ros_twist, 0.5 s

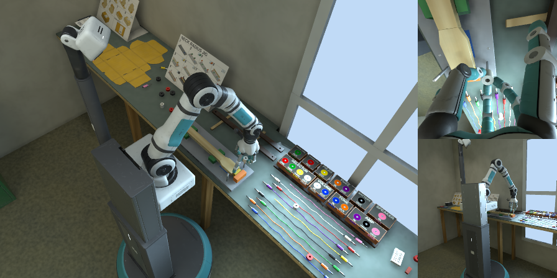R 485 -129 104, 0 0 -100, 47 -88 0, 21, tips 0 -18 146, 101 -33 139, 11 15 146, -11 15 146, -97 -32 140. Base. Camera -333 -663 1446, 44 44 -78, 73 -68 3

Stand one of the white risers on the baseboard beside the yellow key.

twist: {linear: {x: -0.001, y: 0.001, z: -0.097}, angular: {x: 0.00, y: 0.00, z: 0.00}}
gripper: {position: 0.018}
thumb: {thumb_x: 0.000, thumb_y: -0.004, thumb_z: 0.003}
index: {index_x: 0.004, index_y: -0.002, index_z: -0.004}
middle: {middle_x: 0.000, middle_y: 0.001, middle_z: 0.003}
ring: {ring_x: -0.003, ring_y: 0.003, ring_z: 0.003}
little: {little_x: -0.010, little_y: -0.002, little_z: -0.007}
cmd_vel: {linear: {x: 0.000, y: 0.000}, angular: {z: 0.000}}
